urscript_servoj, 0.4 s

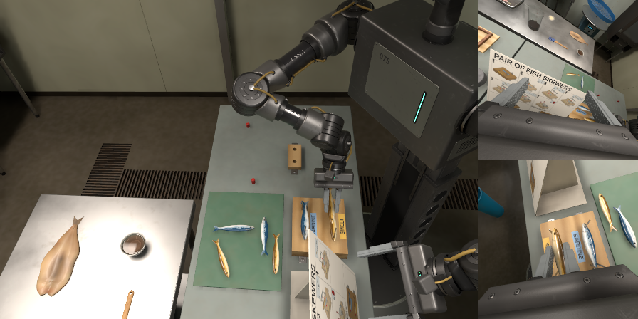R joints 82 -2 -121 131 -55 -56 -27, 319 38 129, 30 46 -84, 84 -55 0, 20. L joints 82 82 -60 130 -58 3 -56, 488 350 415, 60 -47 -64, -42 -87 25, 110. Torso joints 883. Base. Camera 788 520 1164, -24 -59 -77, -88 46 -8
servoj([1.4362, -0.0414, -2.1035, 2.2788, -0.9629, -0.9833, -0.4655]) # right
rq_move(209) # right
servoj([1.4338, 1.4333, -1.0510, 2.2771, -1.0178, 0.0451, -0.9784]) # left
rq_move(0) # left
set_torso([0.883])
set_base([0.000, 0.000, 0.0000])

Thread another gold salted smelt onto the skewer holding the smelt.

servoj([1.4469, -0.1246, -2.1398, 2.3012, -1.0410, -1.0151, -0.3110]) # right
rq_move(219) # right
servoj([1.4343, 1.4325, -1.0507, 2.2779, -1.0186, 0.0443, -0.9771]) # left
